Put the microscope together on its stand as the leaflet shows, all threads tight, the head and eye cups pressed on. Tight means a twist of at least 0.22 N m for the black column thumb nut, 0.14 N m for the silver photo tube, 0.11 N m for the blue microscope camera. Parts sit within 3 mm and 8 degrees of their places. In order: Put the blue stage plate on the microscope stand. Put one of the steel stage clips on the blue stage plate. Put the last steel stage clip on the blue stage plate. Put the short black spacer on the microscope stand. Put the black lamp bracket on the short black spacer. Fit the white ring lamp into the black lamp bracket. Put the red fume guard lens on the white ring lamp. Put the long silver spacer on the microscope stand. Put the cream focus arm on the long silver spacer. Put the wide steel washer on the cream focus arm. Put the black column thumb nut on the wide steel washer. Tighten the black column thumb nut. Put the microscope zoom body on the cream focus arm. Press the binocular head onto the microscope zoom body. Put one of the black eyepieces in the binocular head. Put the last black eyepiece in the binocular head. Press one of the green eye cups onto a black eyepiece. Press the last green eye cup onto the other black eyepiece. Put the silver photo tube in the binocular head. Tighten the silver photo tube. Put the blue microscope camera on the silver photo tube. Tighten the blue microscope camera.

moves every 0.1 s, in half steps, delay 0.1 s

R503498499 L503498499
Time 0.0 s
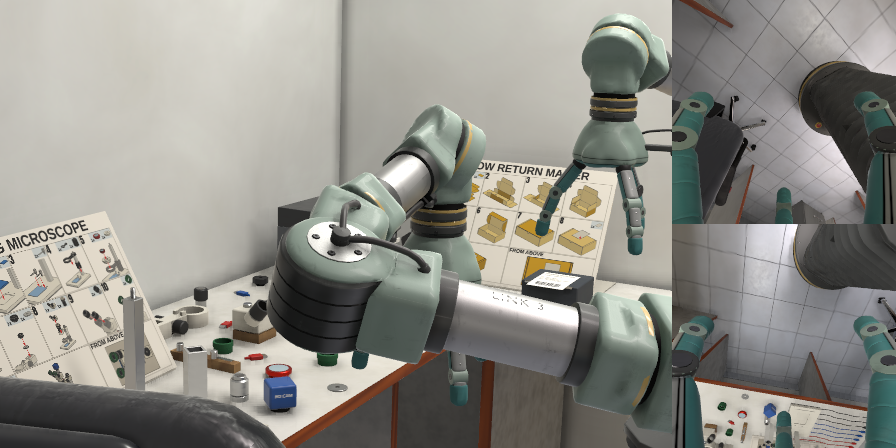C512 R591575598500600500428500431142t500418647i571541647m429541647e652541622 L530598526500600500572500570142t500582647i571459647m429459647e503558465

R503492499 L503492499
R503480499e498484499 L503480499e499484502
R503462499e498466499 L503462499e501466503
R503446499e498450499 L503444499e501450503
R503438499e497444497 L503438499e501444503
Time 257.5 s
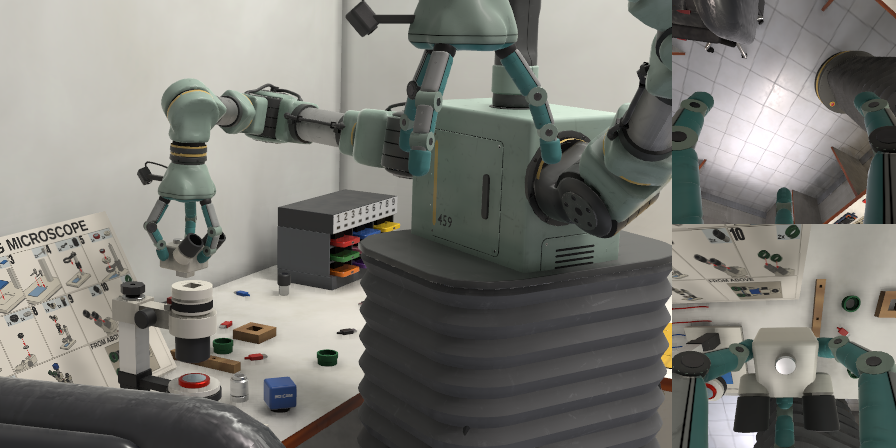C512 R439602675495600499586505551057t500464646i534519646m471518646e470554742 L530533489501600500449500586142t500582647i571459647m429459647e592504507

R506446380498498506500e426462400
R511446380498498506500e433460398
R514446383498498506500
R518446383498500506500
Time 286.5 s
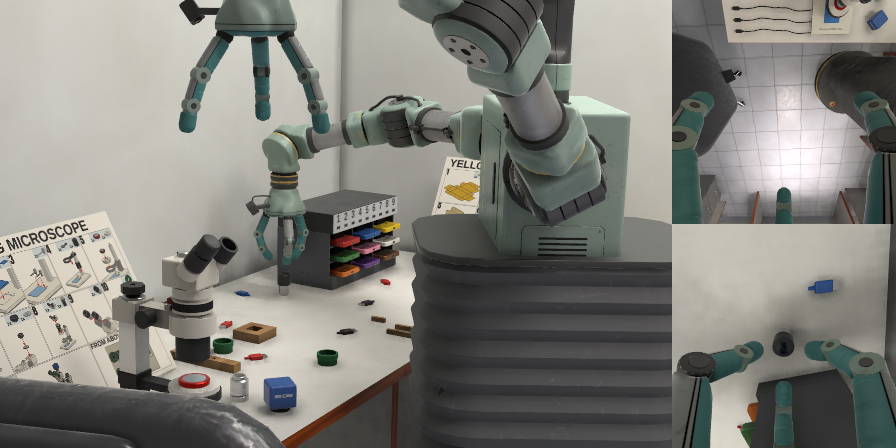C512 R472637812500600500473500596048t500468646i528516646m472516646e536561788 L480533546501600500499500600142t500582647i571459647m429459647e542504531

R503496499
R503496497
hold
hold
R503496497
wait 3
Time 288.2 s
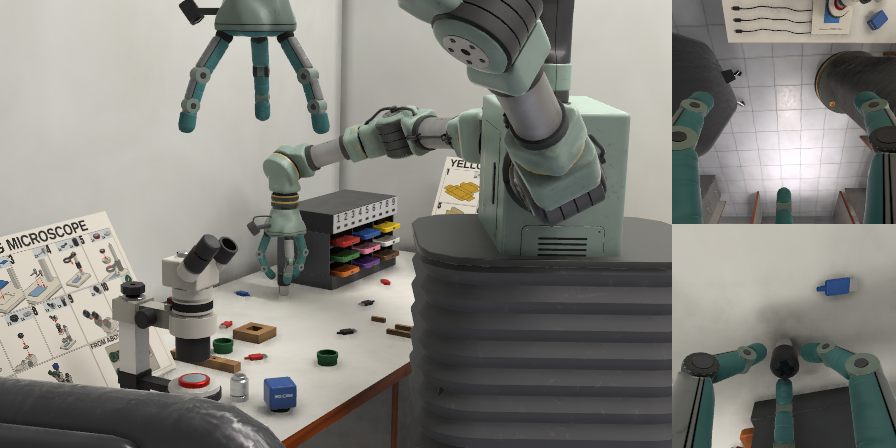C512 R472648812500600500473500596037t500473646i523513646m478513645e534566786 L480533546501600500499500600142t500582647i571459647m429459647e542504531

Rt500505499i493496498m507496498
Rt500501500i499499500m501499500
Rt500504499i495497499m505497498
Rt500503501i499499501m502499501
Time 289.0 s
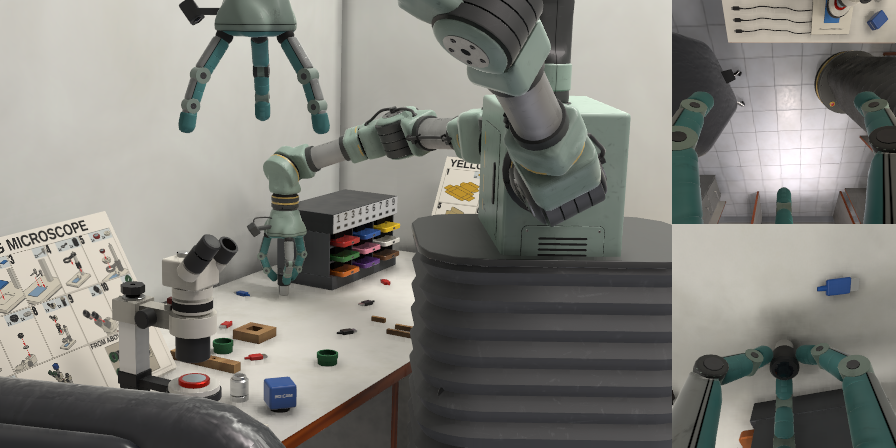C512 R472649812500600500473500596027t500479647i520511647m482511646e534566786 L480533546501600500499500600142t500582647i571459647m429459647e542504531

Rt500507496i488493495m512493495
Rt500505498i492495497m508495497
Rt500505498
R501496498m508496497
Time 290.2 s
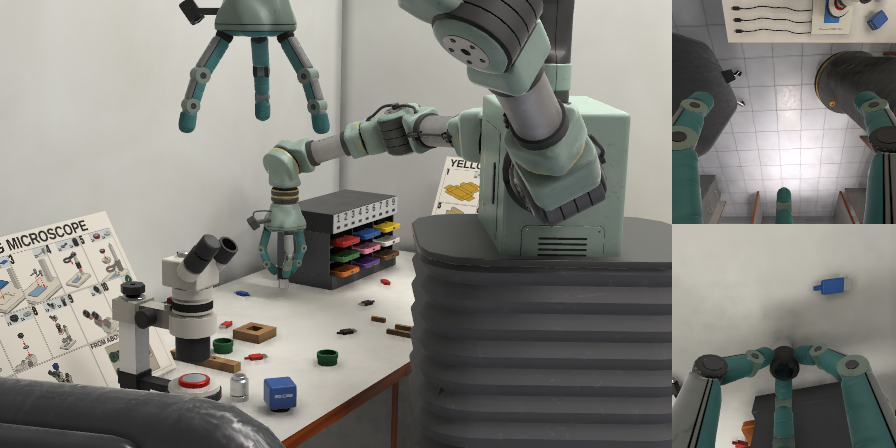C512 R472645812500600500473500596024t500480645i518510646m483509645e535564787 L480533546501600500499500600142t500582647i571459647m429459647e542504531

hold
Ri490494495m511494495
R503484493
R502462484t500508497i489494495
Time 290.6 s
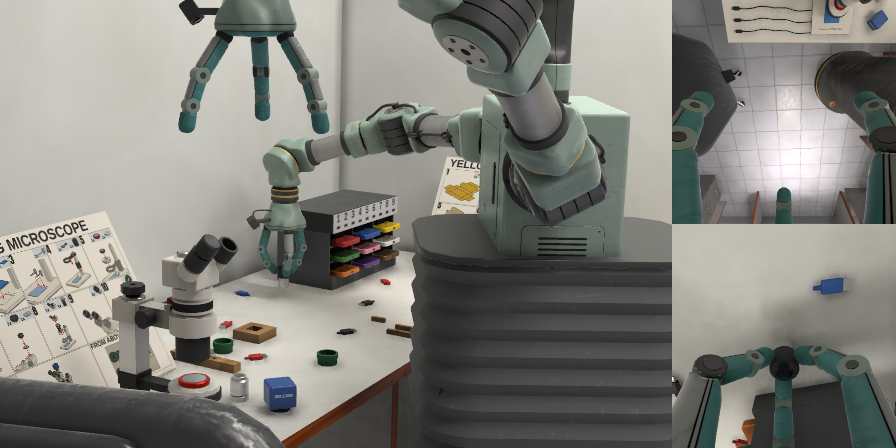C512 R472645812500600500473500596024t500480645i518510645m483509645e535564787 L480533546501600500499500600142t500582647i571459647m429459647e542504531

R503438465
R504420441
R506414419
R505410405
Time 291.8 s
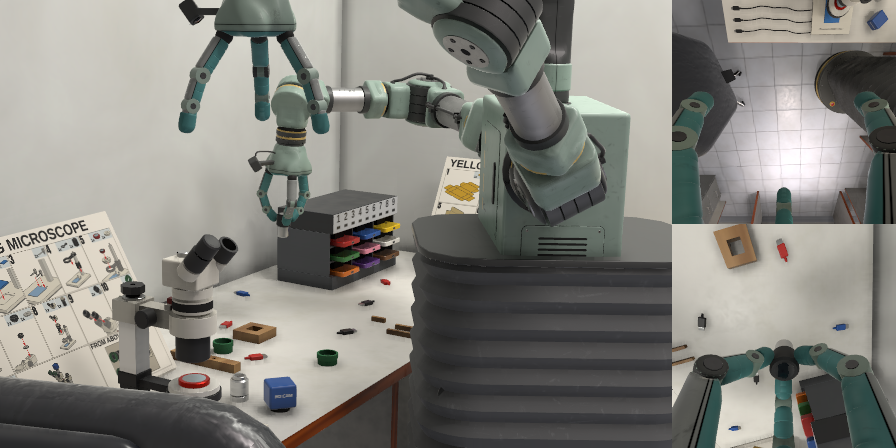C512 R474606772491599506474492596024t500480645i518510646m483509645e546551792 L480533546501600500499500600142t500582647i571459647m429459647e542504531

R510422392513500522500e468460483
R512422393513500520500
R510420392512500520500
R510420392513500522500
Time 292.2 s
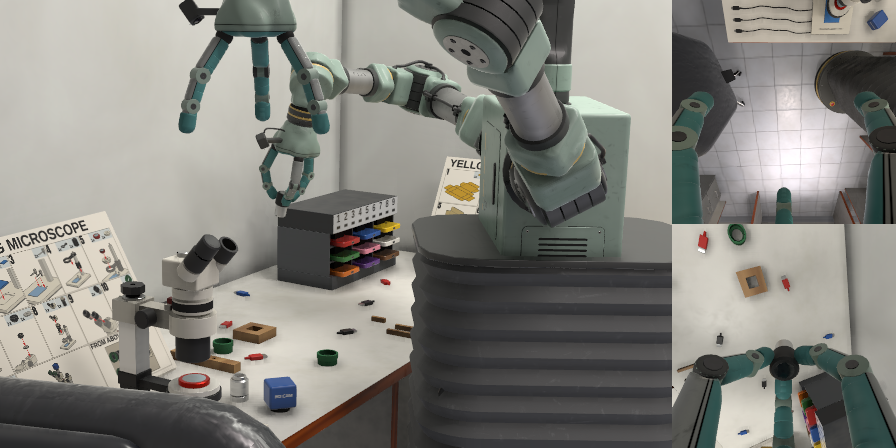C512 R476592752477596515476480595024t500480645i518510646m483509645e542544789 L480533546501600500499500600142t500582647i571459647m429459647e542504531

R510418392513500522500
R510418392513500522500
R509418394513500522500
R508420398513500520500
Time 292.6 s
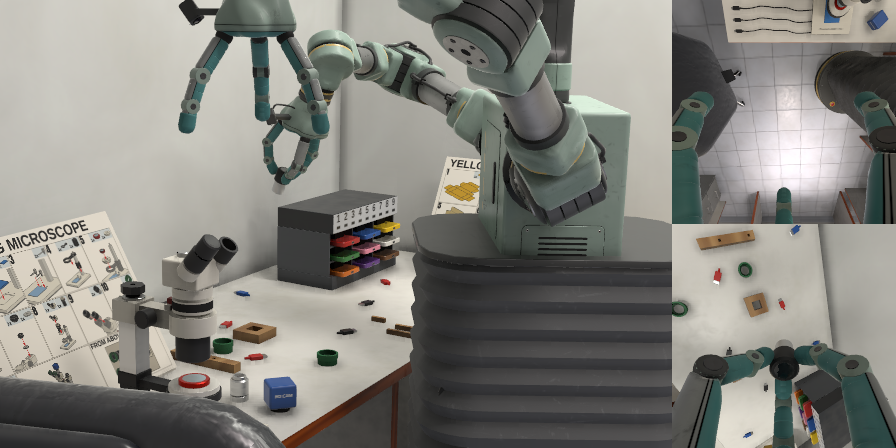C512 R477578733464591522479469593024t500480645i518510646m483509645e531533781 L480533545501600500499500600142t500582647i571459647m429459647e542504531

R507424406512500520500
R505434416510500517500i490493495m511494494
R506448431509500514500
R505458448508500512500
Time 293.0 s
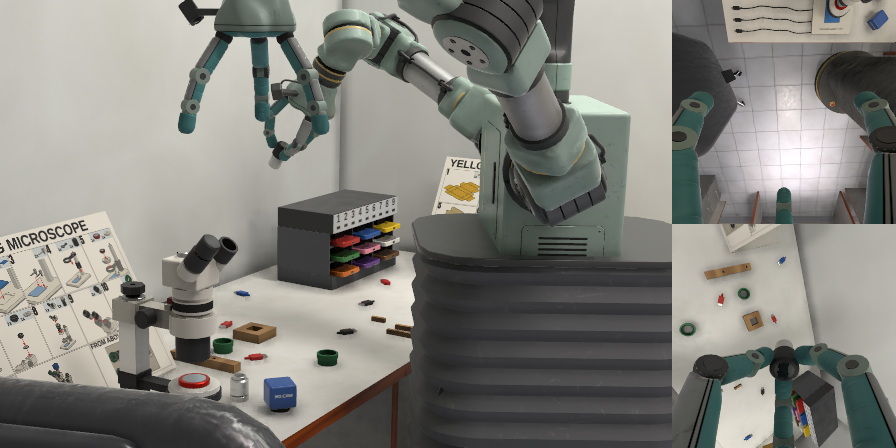C512 R478564716453583529484460590024t500480645i518510646m483509645e521519767 L480533545501600500499500600142t500582647i571459647m429459647e542504531

R504470467
R502482484500500504500
hold
hold
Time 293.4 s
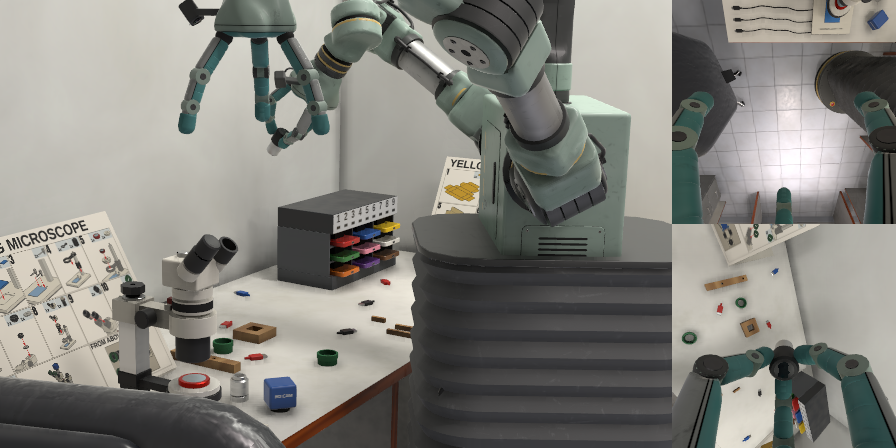C512 R478558708449579532487455588024t500480646i518509646m483509645e517512759 L480533545501600500499500600142t500582647i571459647m429459647e542504531

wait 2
R504498501
hold
R505500504
hold
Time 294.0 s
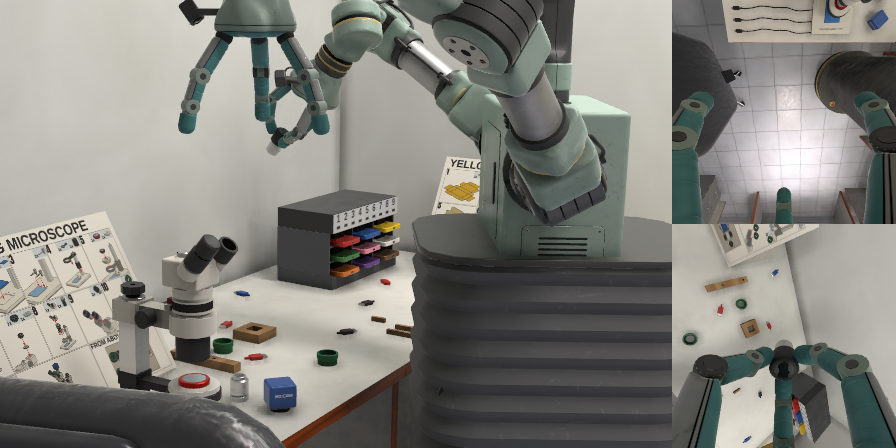C512 R478558708448579532487456589024t500480646i518509646m483509645e517512759 L480533545501600500499500600142t500582647i571459647m429459647e542504531

hold
hold
hold
B500503500
B501511500
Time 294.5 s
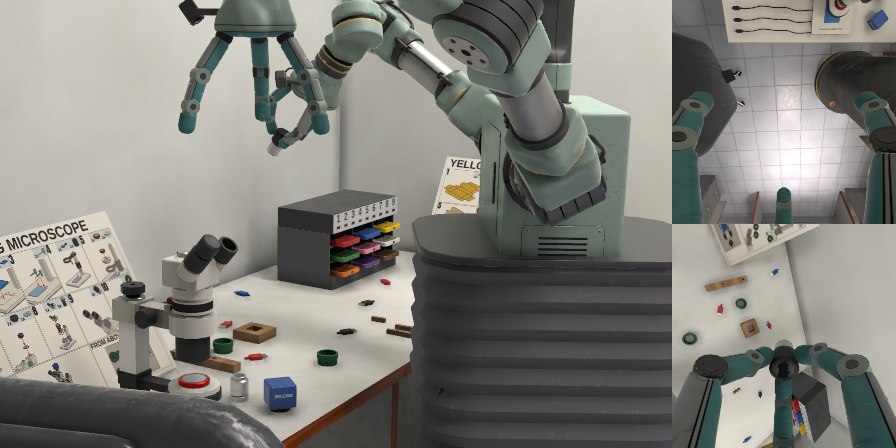C512 R478559709448579532487456589024t500480646i518509646m483509645e517512759 L480533545501600500499500600142t500582647i571459647m429459647e542504531

B502522500
R501496492502500501500 B503534500
B504545501
B505553501
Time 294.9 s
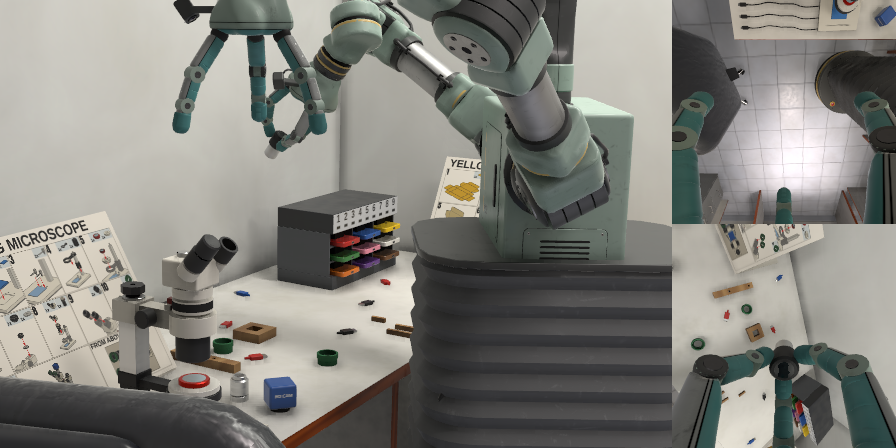C512 R477559700448580532487456589024t500480646i518509646m483509645e517512751 L479533536501600499499501600142t500582647i571459647m429459647e541504523

B505559501
B505562501
B505562501
B505559501
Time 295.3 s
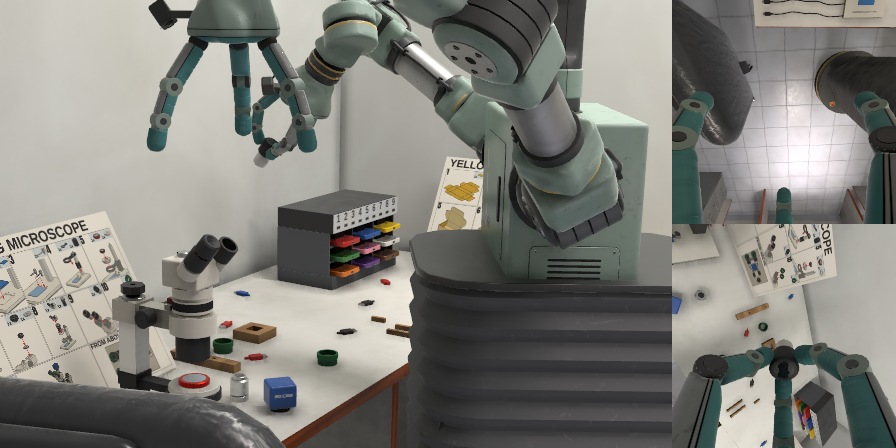C512 R475559673448579532486455588024t500480646i518509646m483509645e515512727 L477533510501600500499500600142t500582647i571459647m429459647e540504499

B505555500
Rm510493495 B504549500
B504540501
B503528501
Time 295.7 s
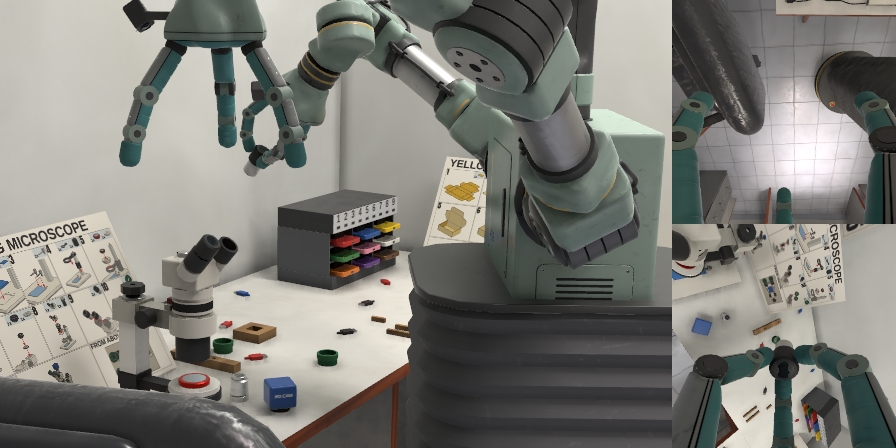C512 R473559650448579532486455588024t500480646i518509646m483508645e513512704 L476534487501600500499500600142t500582647i571459647m429459647e538504476

B501516500
hold
hold
hold
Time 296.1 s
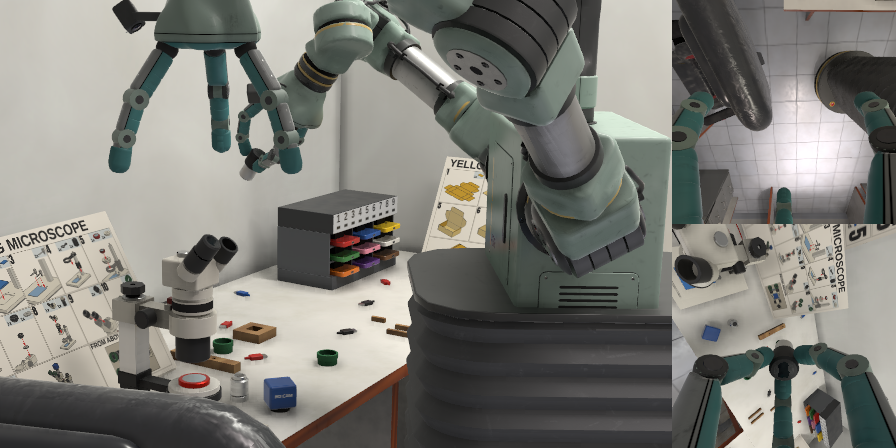C512 R473559645448579532486455588024t500480646i518509646m483508645e513512697 L476533482501600500499500600142t500582647i571459647m429459647e538504468

hold
hold
hold
hold
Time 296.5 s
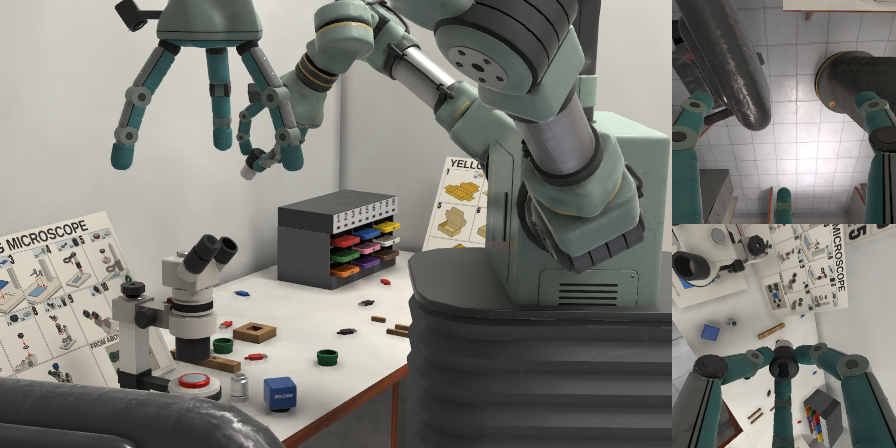C512 R473559645448579532486455588024t500480646i518509646m483508645e512512696 L475533482501600500499500600142t500582647i571459647m429459647e538504468

hold
hold
hold
hold
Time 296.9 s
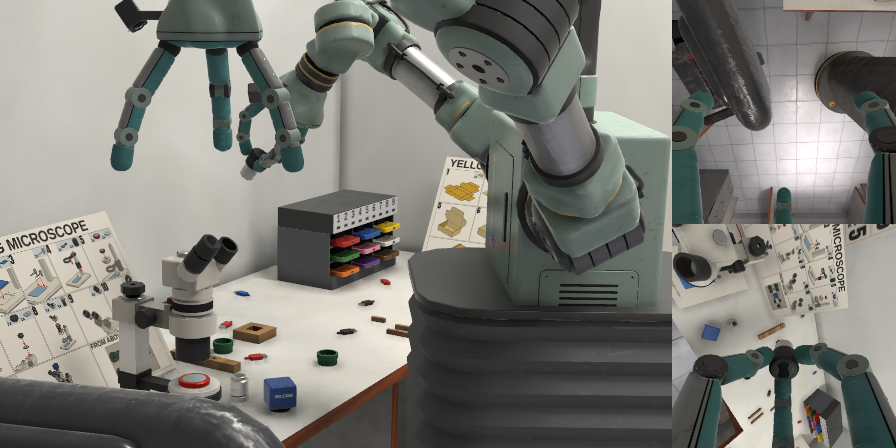C512 R473559645448579532486455588024t500480646i518509646m483508645e512512696 L476533482501600500499500600142t500582647i571459647m429459647e538504468

hold
R508502480
R513504456
R522504427
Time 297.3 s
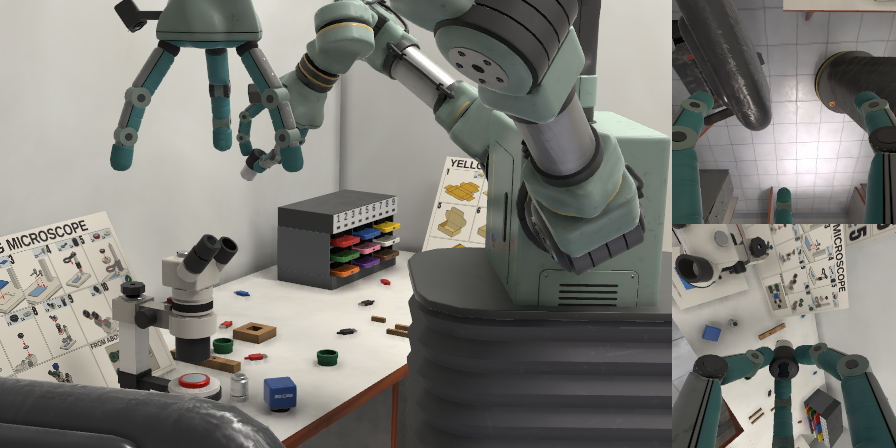C512 R473559644448579532486455588024t500480646i518509646m483508645e512512696 L476533482501600500499500600142t500582647i571459647m429459647e538504468

R528502408501500503500
R532504392505500509500
R529510387509500514500e456460354
R520524390512500518500e465462344
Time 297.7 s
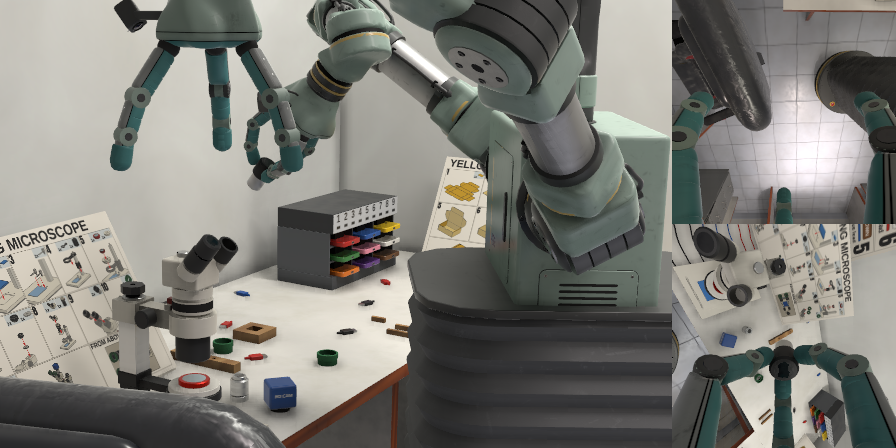C512 R478560627446577534488453588024t500480646i518509646m483508645e504507680 L475533482501600500499500600142t500582647i571459647m429459647e538504468

R508540402512502520500e473476350
R491552434509500516500
R478554468506500513500
R474548496505500510500e480520464
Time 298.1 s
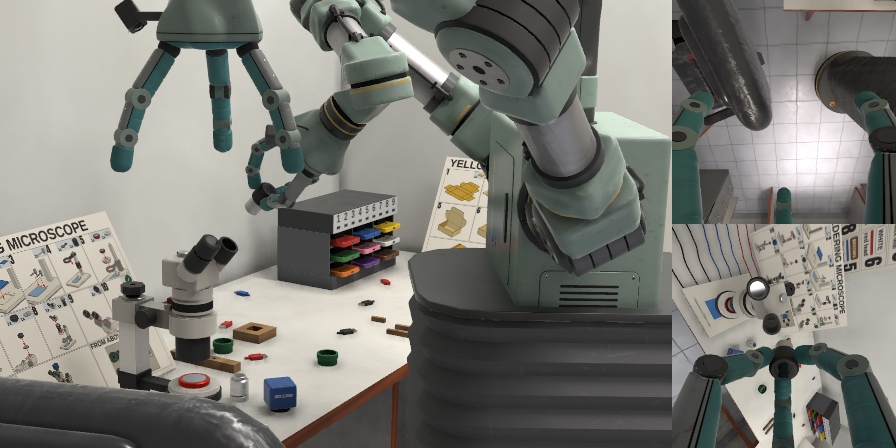C512 R478567611438568539494446584024t500480646i518509646m483508645e498502653 L476534481501600500499500600142t500582647i571459647m429459647e538504468

R476538506503500508500e490510477
R486522508e497502486
Re498502495
hold
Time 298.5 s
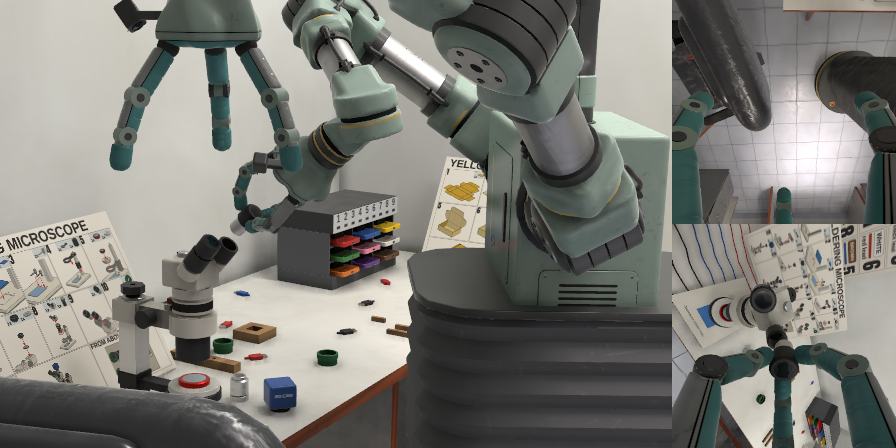C512 R474574611435564541496444583024t500480646i518509646m483508645e496504648 L475533482501600500499500600142t500582647i571459647m429459647e538504468

hold
hold
hold
hold
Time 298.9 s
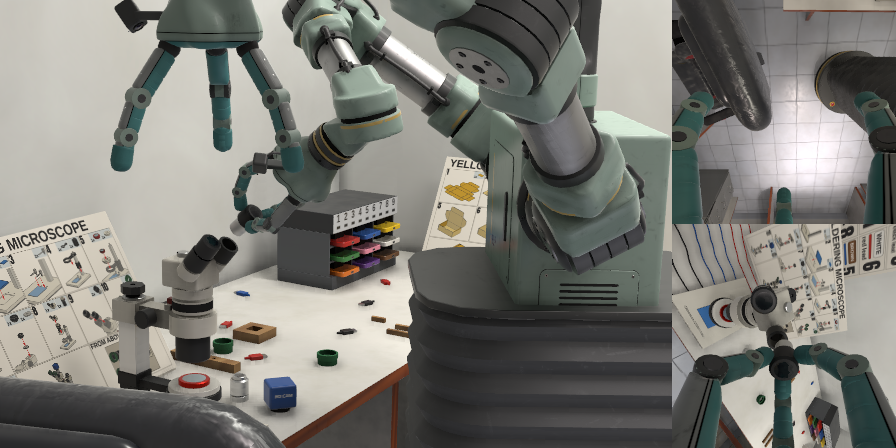C512 R474574611435564541496444583024t500480646i518509646m483508645e496504648 L476533482501600500499500600142t500582647i571459647m429459647e538504468

hold
R503496503i490492495m511494495
hold
hold
hold
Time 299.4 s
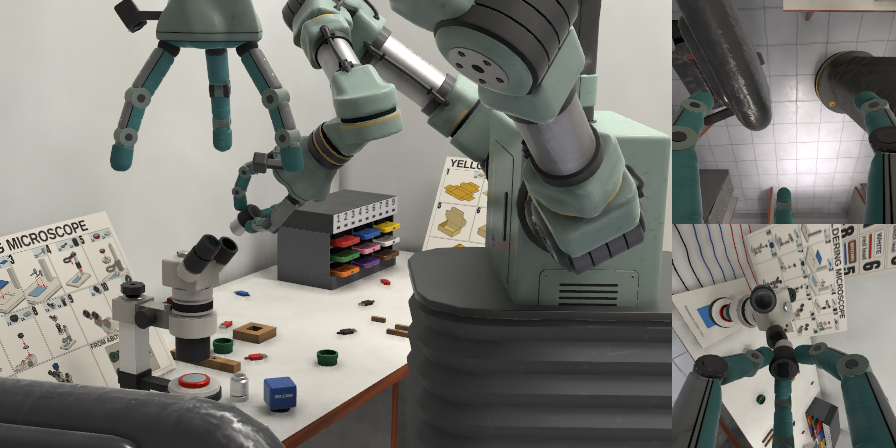C512 R474574611435564541496444583024t500480646i519508646m483508645e496504648 L476533482501600500499500600142t500582647i571459647m429459647e538504468

R495510507497496503500
R489520511494494504500
R489524513
R489520511
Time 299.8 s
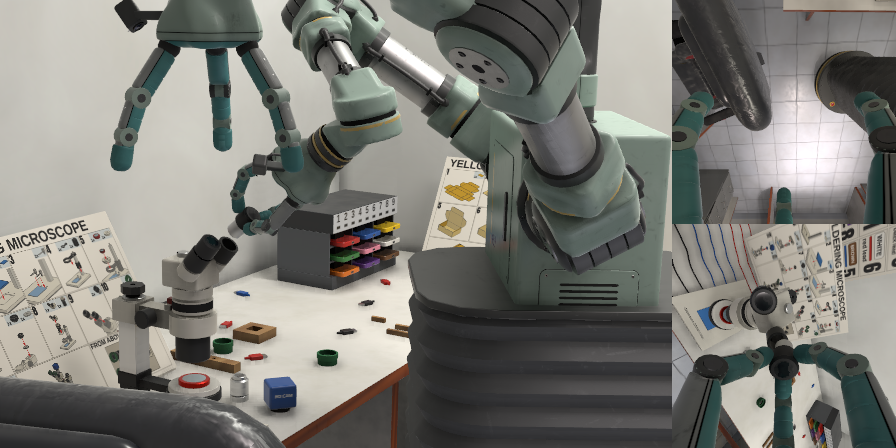C512 R473575612434564538495445584024t500480646i519508646m484508645e495506649 L476533482501600500499500600142t500582647i571459647m429459647e538504468

R493512508
R498510506498500499500
R502506501
R506506500i489494494m509494495
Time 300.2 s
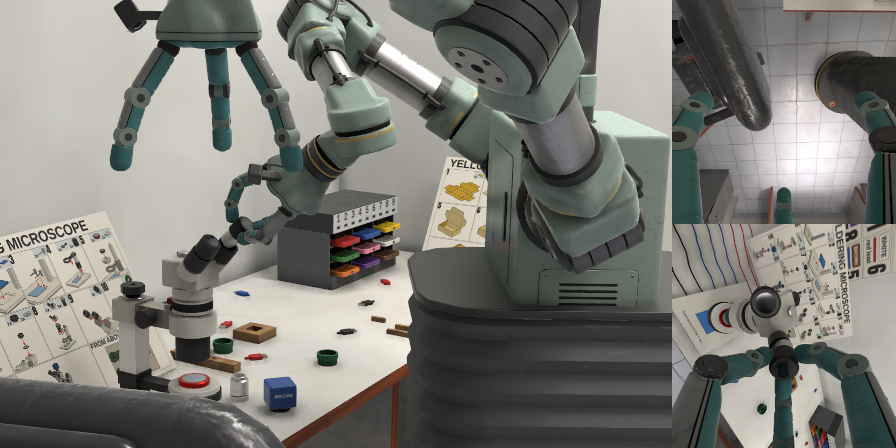C512 R471579613433565537495446584024t500480646i519508646m484508645e494508651 L476533482501600500499500600142t500582647i571459647m429459647e538504468

R505504498498498499500
R504502500495498496500
R499498502491496490500
R495494507486496486500
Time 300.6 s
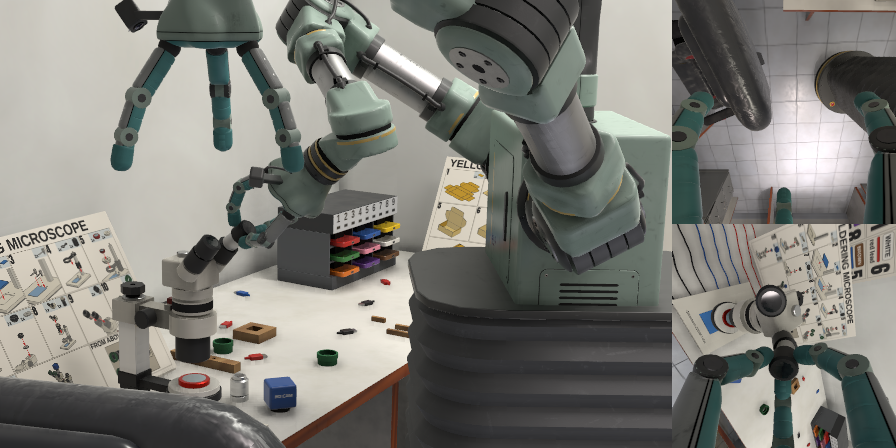C512 R471580612434566536494447585024t500480646i518509645m483508645e493509651 L476533482501600500499500600142t500582647i571459647m429459647e538504468

R494492510485496483500
R491492512485496483500
R492496510
R490502509
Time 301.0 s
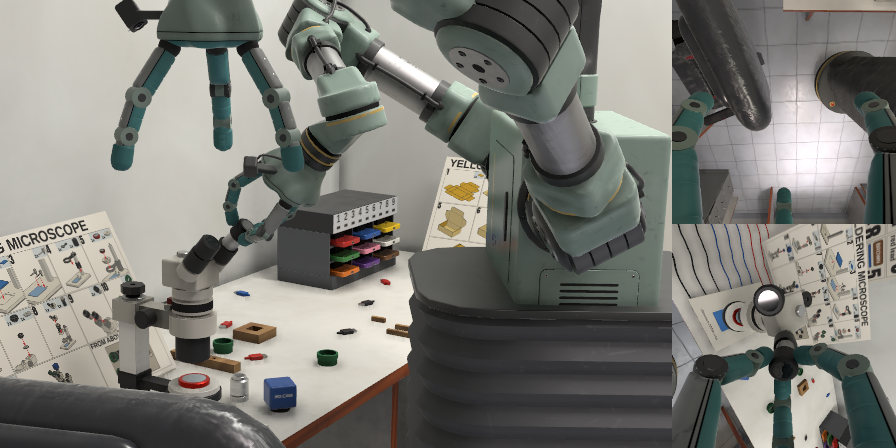C512 R470579613439574529487455589024t500480646i518509645m483508645e493512661 L476533482501600500499500600142t500582647i571459647m429459647e538504468

R488512508498500499500
R486518509i491493496
R488514508
R495506507
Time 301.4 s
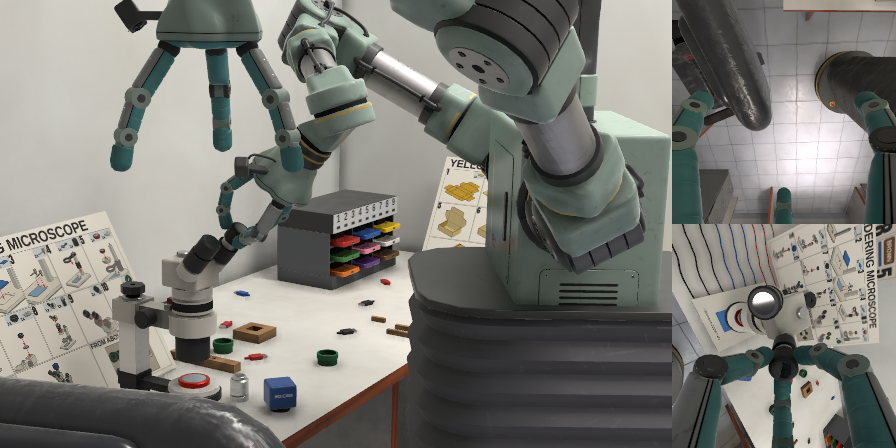C512 R468581614441576527486458589024t500480646i518509645m483508645e493514665 L476533482501600500499500600142t500582647i571459647m429459647e538504468

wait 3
R501498503t500504498i495497498m505497498
Rt500499500i499500500m500499500
Rt500499500i501501500m499501500
R504494501t500498500i502501500m498502500
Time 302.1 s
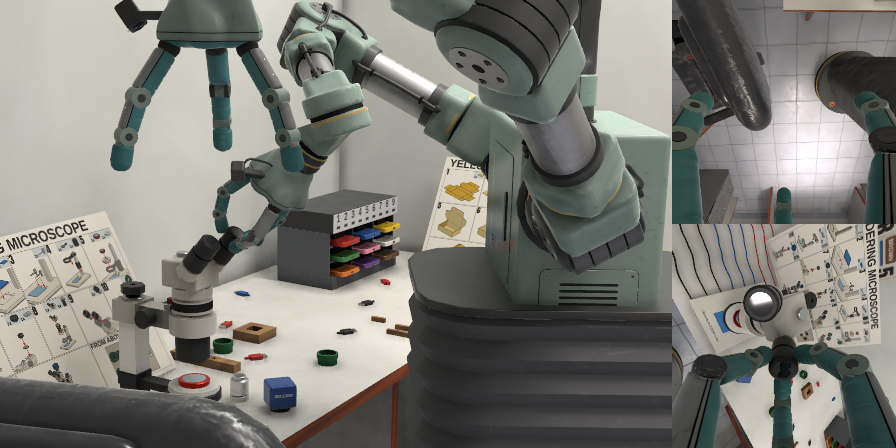C512 R467582615441576527486458590026t500478646i519509646m482508645e493515665 L476533482501600500499500600142t500582647i571459647m429459647e538504468

R515480495t500497500i503502500m497502500
R530460488t500501500i500500499m501500500
R545436494497500492500t500492500i507505500m493505500
R551422512493500484500t500489500i509507501m490507501e532470538
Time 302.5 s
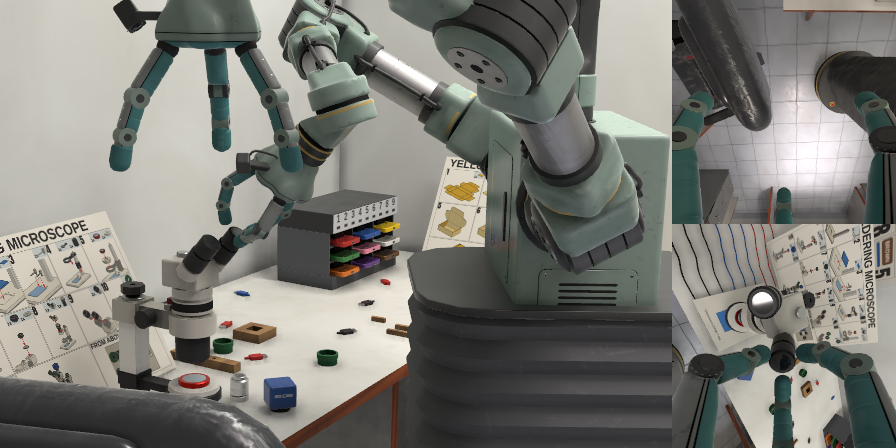C512 R470578614441576527486458590030t500477646i521510645m480510645e494513664 L475533482501600500499500600142t500582647i571459647m429459647e538504468

R536436557489500479500t500489500i509507501m490507501
R517466599488500476500m493505501
R499500629488502476500
R495522633488500476500t500499500
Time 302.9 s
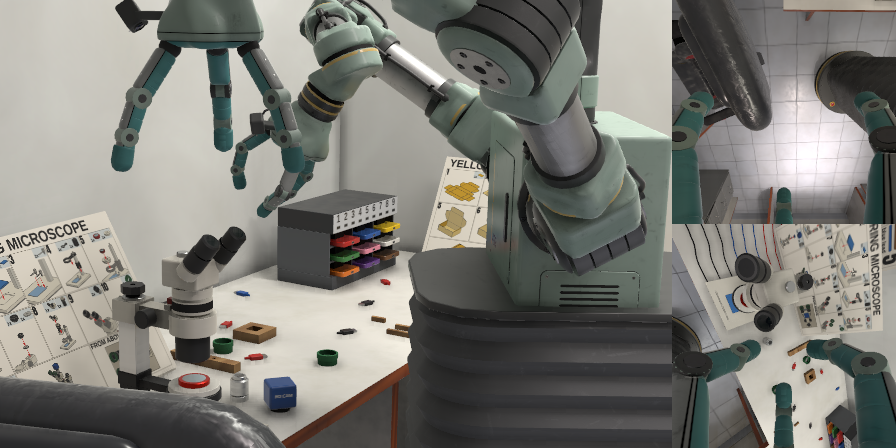C512 R475569624452585522481466592053t500465646i530517646m470517646e501510678 L476533482501600500499500600142t500582647i571459647m429459647e538504468

R500536627490500477500i501501500
R504544620490500477500
R509550613490502477500
R513558610488502476500
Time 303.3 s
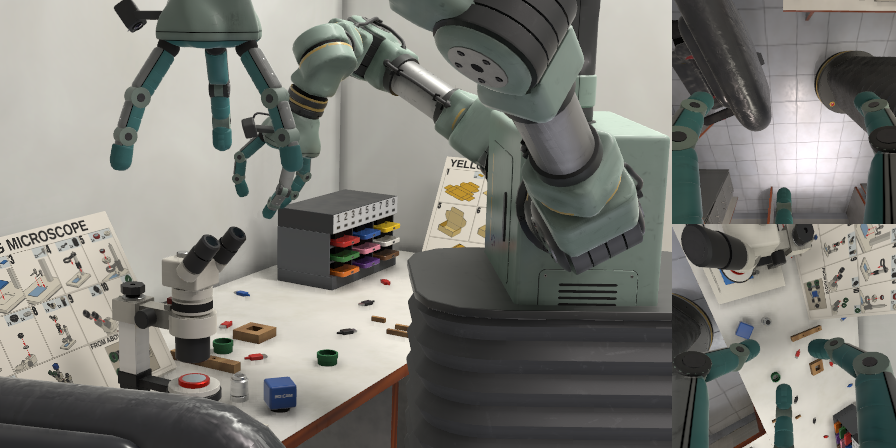C512 R475576647465592516476475594055t500464646i531518646m469518646e512521703 L475533482501600500499500600142t500582647i571459647m429459647e538504468

R516562607489502474500
R520566609488500476500
R525568606490500477500
R529570602490502477500
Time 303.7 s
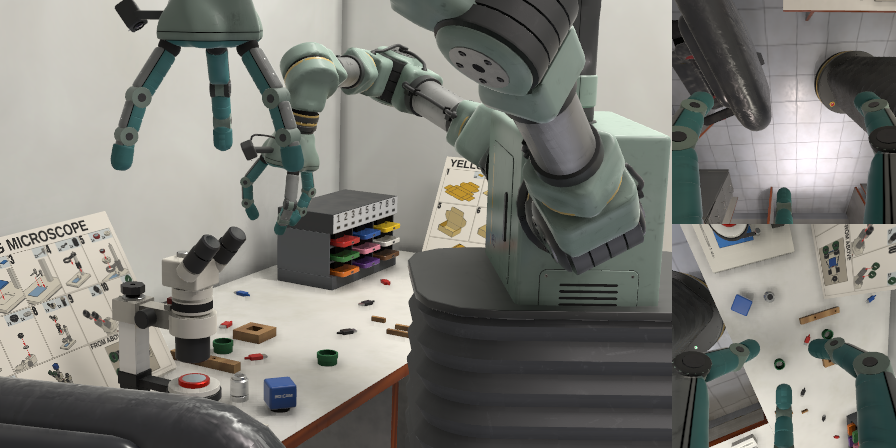C512 R478588666480598508474486596056t500464646i531518646m469518646e526533719 L476533482501600500499500600142t500582647i571459647m429459647e538504468

R534576593491502475500
R539584586490502477500
R543590581492500482500
R545594578494500487500
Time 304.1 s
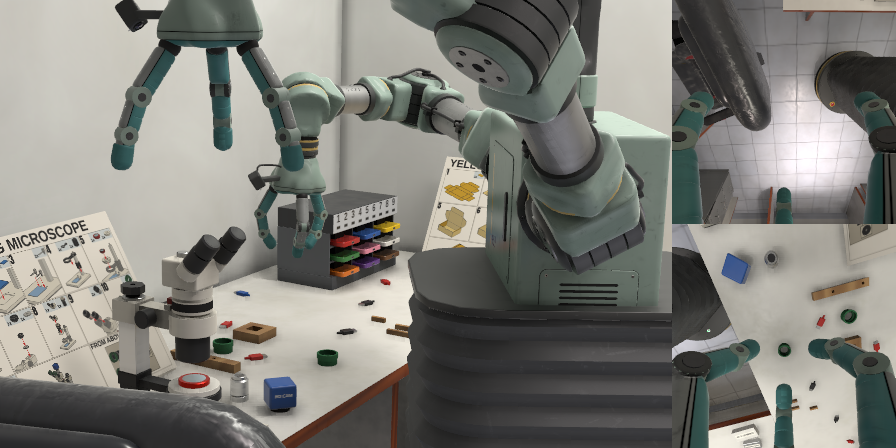C512 R484602683495600502474497596056t500464646i531518646m469518646e539545727 L476533482501600500499500600142t500582647i571459647m429459647e538504468

R545598571497500492500
R546600563
R543604555
R541606548
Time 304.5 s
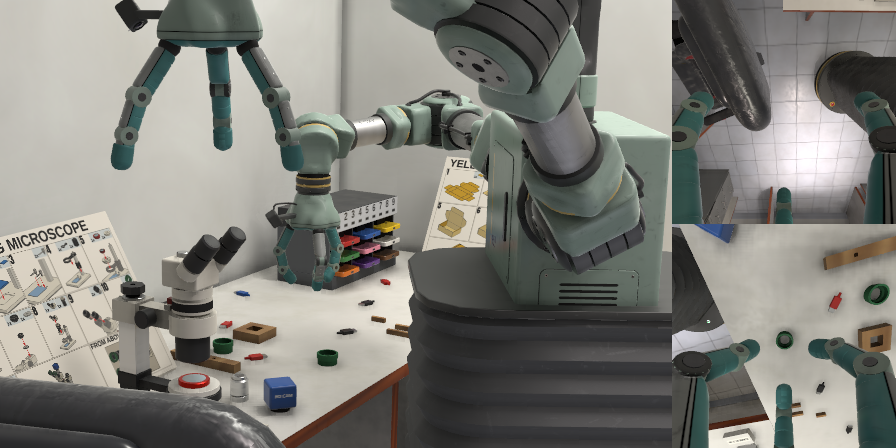C512 R492620695500600500473500596056t500464646i531518646m469518646e551554732 L476533482501600500499500600142t500582647i571459647m429459647e538504468

R532598538
R524584527
R514566514
R508550507
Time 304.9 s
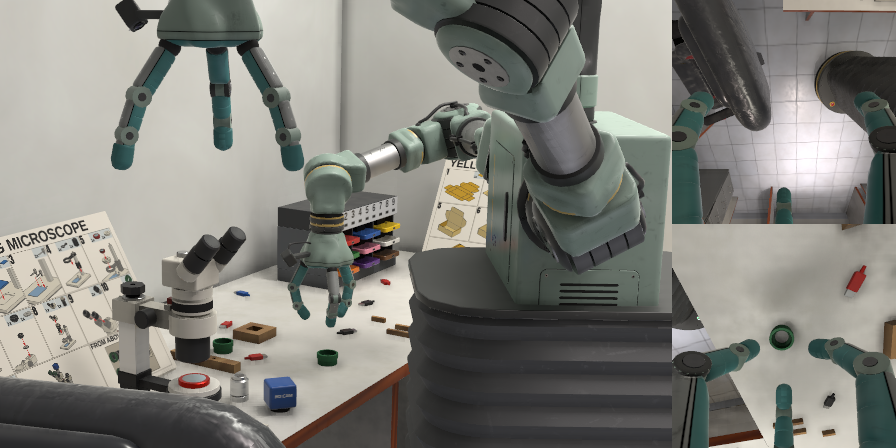C512 R497638702500600500473500596056t500464646i531518646m469518646e557559733 L476533482501600500499500600142t500582647i571459647m429459647e538504468

R504528501
hold
R503500499
hold
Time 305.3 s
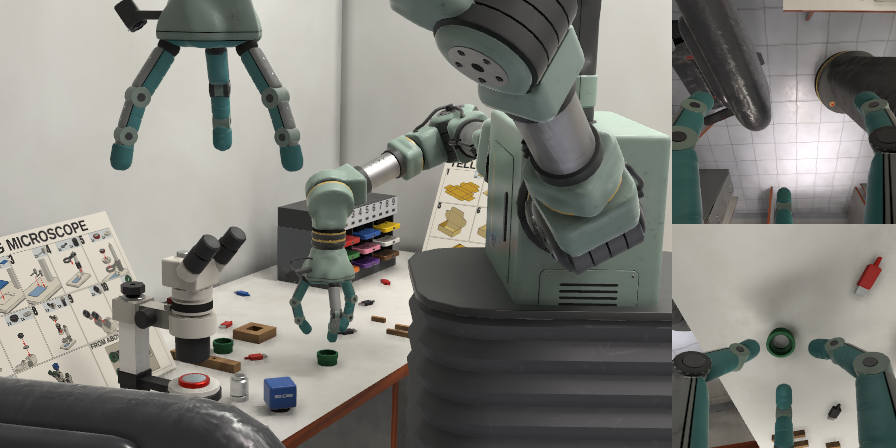C512 R498643703500600500473500596056t500464646i531518646m469518646e557560733 L476533482501600500499500600142t500582647i571459647m429459647e537504468

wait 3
R501498496
hold
hold
R501496498
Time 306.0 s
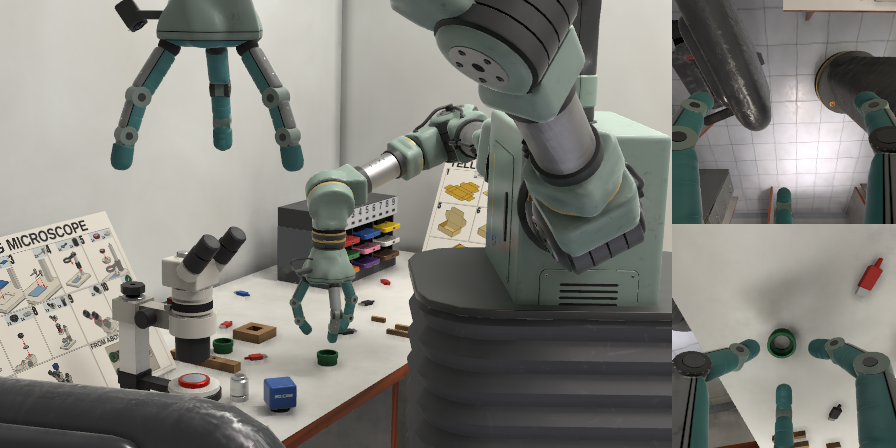C512 R498644702500600500473500596056t500464646i531518646m469518646e557560733 L476533482501600500499500600142t500582647i571459647m429459647e538504468

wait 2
R503518497
R504540495
R504550495
R503544497t500503500i497498500m503499500
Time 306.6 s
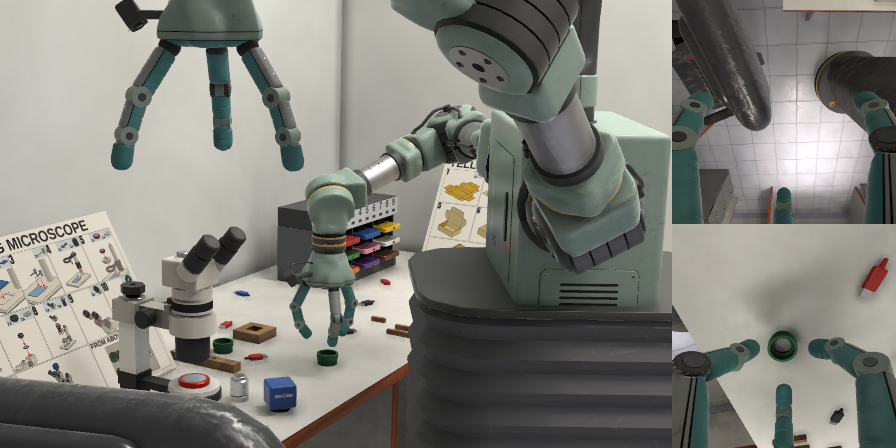C512 R498647702500600500473500596056t500464646i531518646m469518646e555560733 L476533482501600500499500600142t500582647i571459647m429459647e538504468

R503534499500500500500t500504499i494496498m506496498
R503526499t500502500i498499500m502499500
R503514499t500504501i497498501m503498501
Rt500503501i498499501
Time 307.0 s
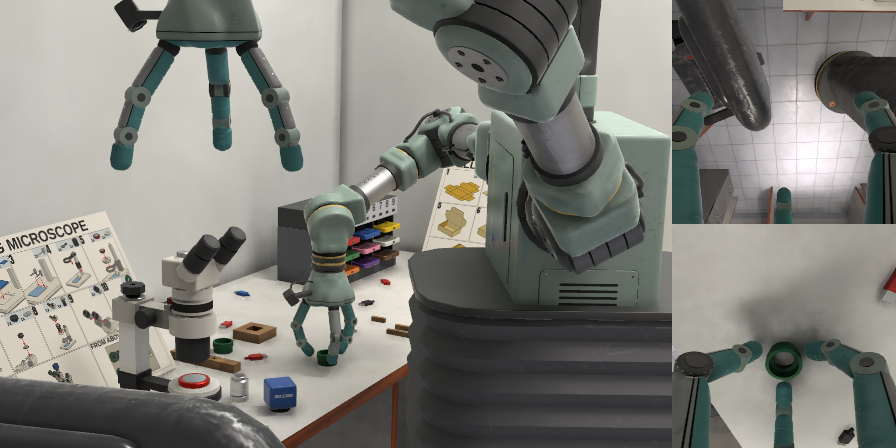C512 R498654701500600500474500596047t500467646i527516645m473515645e552561732 L476533482501600500499500600142t500582647i571459647m429459647e538504468

R501500498t500501500i499500500m501499500
R501498498t500508497i489494496m511494496
Rt500504500i497498500m503498500
Ri497498501m503498501
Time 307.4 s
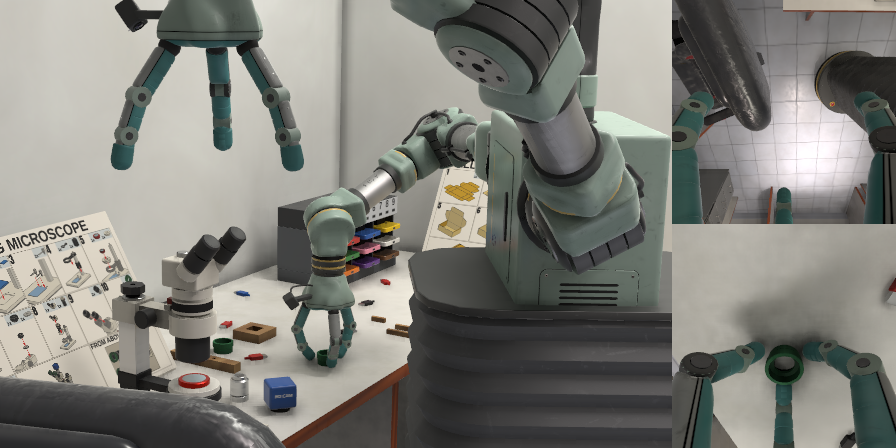C512 R498655701500600500474500596041t500471646i525514646m476514646e551562732 L476533482501600500499500600142t500582647i571459647m429459647e538504468

Rt500501500i498499500m502499500
Rt500509496i487492494m513493494
Rt500517491i478487487m522487487
Rt500519491i477487486m523487486
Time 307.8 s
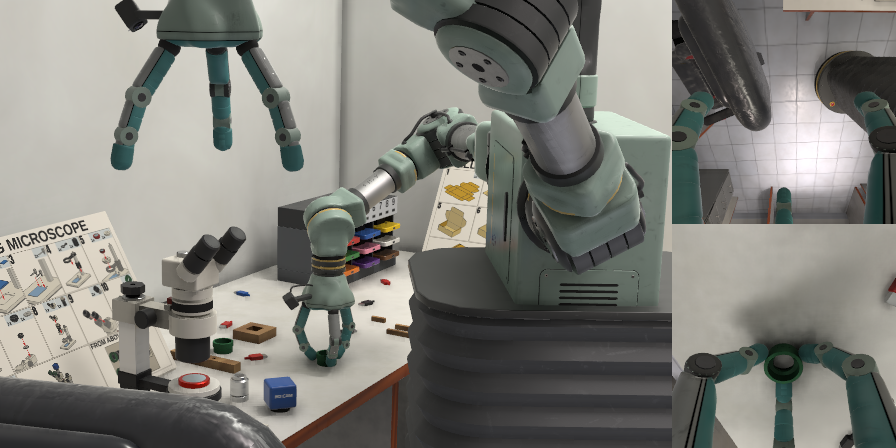C512 R498655701500600500474500596034t500474646i521512646m479512646e551562732 L476533482501600500499500600142t500582647i571459647m429459647e538504468

Ri478488487m522487487
Rm521487488
Ri478488488
hold
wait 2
